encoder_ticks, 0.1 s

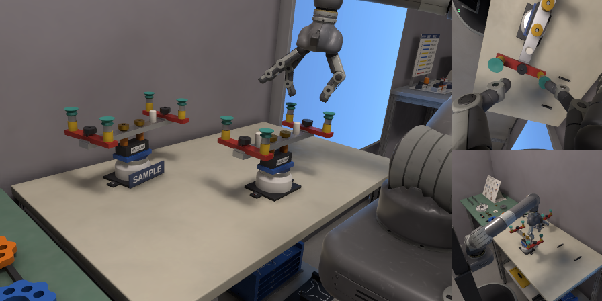R joints 97 55 108 102 -88 114 -45, 459 -245 244, 6 3 -100, 94 34 7, 65, tips 0 -42 175, 30 125 157, 0 46 180, -30 124 157. Torso joints 679. Base. Camera -74 634 428, 64 -68 -34, -71 -70 6
3157,2672,3275,3212,1046,3343,1542,65,0,-42,175,30,125,157,0,46,180,-30,124,157,679,0,0,2048

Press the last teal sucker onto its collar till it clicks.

3201,2627,3328,3220,1067,3403,1510,61,0,-43,176,30,124,158,0,41,178,-30,124,157,679,0,0,2048
